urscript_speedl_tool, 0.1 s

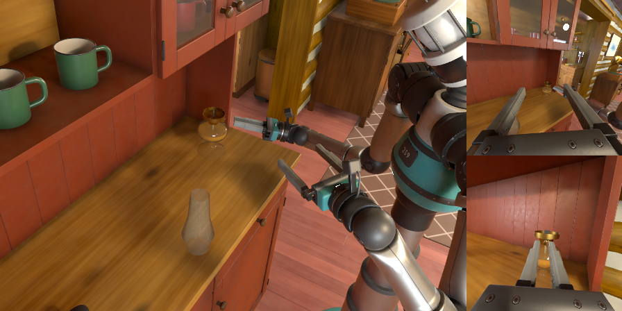R 80 814 1253, -99 -16 3, 3 0 100, 18. L 187 553 731, -42 7 91, 89 -18 42, 80. Camera 949, 5 61 79, 100 -8 0

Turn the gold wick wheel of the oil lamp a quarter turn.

speedl(in_tool([-0.027, 0.023, 0.042, 0.09, 0.01, 0.02]), a=5) # right
rq_move(199) # right
speedl(in_tool([0.000, 0.000, 0.000, 0.00, 0.00, 0.00]), a=5) # left
rq_move(0) # left
